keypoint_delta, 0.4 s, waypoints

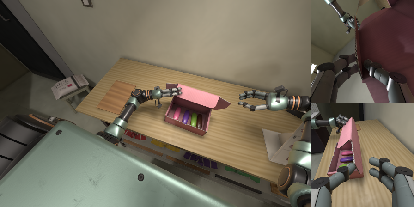R 430 467 341, -78 45 42, 47 0 88, 26, tips 0 -22 146, 12 21 147, -12 21 147. L 127 493 421, 97 -24 -2, 18 70 69, 8, tips 0 11 146, 12 -15 148, -12 -12 147. Base. Camera 696, 0 82 57, 100 0 0

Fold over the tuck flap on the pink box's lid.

R488512502502498504497498496t500500499i500500500m500500500 L489498504503513502502503499t500503500i500505497m500496500 B500500500
